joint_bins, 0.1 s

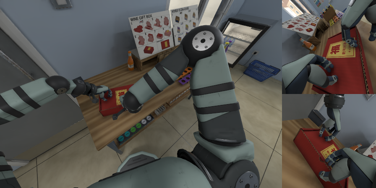R joints 131 6 57 129 54 24 19, 430 -6 881, 9 8 -99, 98 17 10, 28, tips 13 18 105, 18 59 105, 4 57 104, -10 61 102. L joints 109 40 73 103 45 -4 -66, 516 84 886, -6 -6 -100, -71 71 0, 20, tips 13 -23 104, 20 -57 106, 5 -54 105, -8 -34 55. Torso joints 639. Base. Camera 121 -19 1366, 59 -18 -78, -28 -96 0

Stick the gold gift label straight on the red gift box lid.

128 129 128 127 127 128 127 100 128 128 128 128 128 128 128 129 128 128 128 128 128 128 128 128 128 128 128 85 128 128 128 127 129 128 128 127 129 128 128 128 128 128 128 128
